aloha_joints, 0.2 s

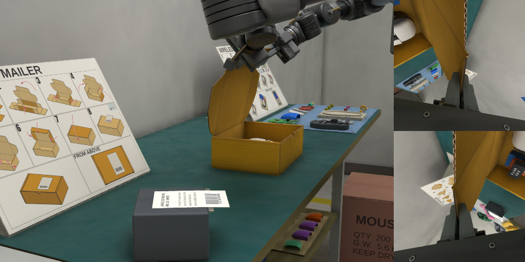R joints 77 61 -96 130 -14 -20 25, 509 -151 286, 54 72 -45, -66 2 -75, 3. L joints 73 38 -88 125 -23 -33 31, 514 13 286, 49 -75 -45, 66 -3 75, 3. Torso joints 902. Base. Camera 86 1289 379, 39 -90 -20, -92 -39 -1
[1.278, 0.669, -1.536, 2.184, -0.398, -0.580, 0.537, 0.03, 1.349, 1.058, -1.677, 2.267, -0.240, -0.354, 0.429, 0.03, 0.902, 0.000, 0.000, 0.000]

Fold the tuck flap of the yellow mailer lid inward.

[0.992, 0.692, -1.483, 2.220, 0.017, -0.647, -0.147, 0.00, 1.084, 1.078, -1.659, 2.292, 0.161, -0.391, -0.142, 0.00, 0.902, 0.000, 0.000, 0.000]
